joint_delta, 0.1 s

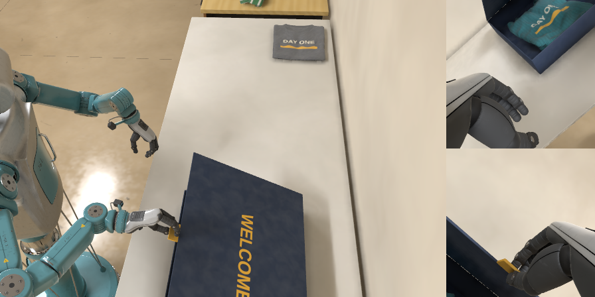R joints 30 78 -38 133 -9 -67 89, 516 -389 300, 67 -21 -71, 68 -21 70, 1, tips 15 38 124, 21 54 124, 4 53 124. L joints 51 18 -42 108 41 -104 36, 454 70 187, -28 0 -96, -90 36 26, 28, tips 15 -25 124, 21 -68 125, 4 -69 125. Torso joints 347. Base. Camera 508 -1208 1434, 14 69 -71, 97 -22 -3

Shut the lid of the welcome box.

R448499481505415492555499t500510497i500499500m500497499 L500500500500500500500501t500500500i500500500m499499500 B500500500
